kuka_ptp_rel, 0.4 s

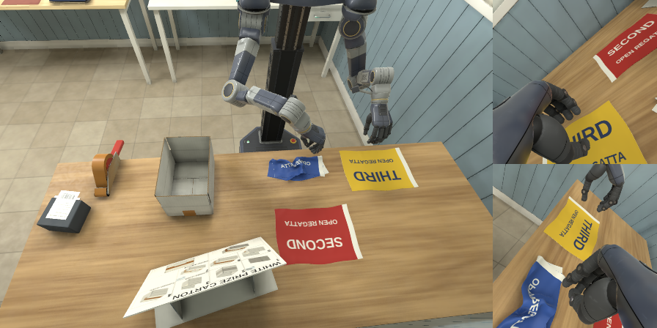R joints 14 58 -51 70 74 -86 -50, 520 3 985, 0 0 -100, 0 100 0, 0, tips 13 43 118, 26 55 127, 3 54 126, -13 57 122, -29 57 110. L joints 66 28 -62 118 22 -81 11, 488 260 992, 18 0 -98, -98 0 -18, 37, tips 15 -21 124, 21 -73 125, 4 -73 125, -12 -73 121, -28 -76 109. Torso joints 629. Base. Camera 1090 -307 1745, -54 6 -84, 5 100 3

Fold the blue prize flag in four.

R: PTP_REL {A1 0.34, A2 -3.68, A3 -2.50, A4 -3.70, A5 -1.12, A6 4.85, A7 -5.00}
R: GRIP(41.4)
R: SET_thumb({thumb_x 2.6, thumb_y -8.8, thumb_z 1.9})
R: SET_index({index_x -1.8, index_y 9.8, index_z 0.6})
R: SET_middle({middle_x 0.8, middle_y 10.0, middle_z -1.5})
R: SET_ring({ring_x 0.3, ring_y 8.3, ring_z 0.0})
R: SET_little({little_x 1.2, little_y 10.4, little_z -0.7})
L: GRIP(37.4)
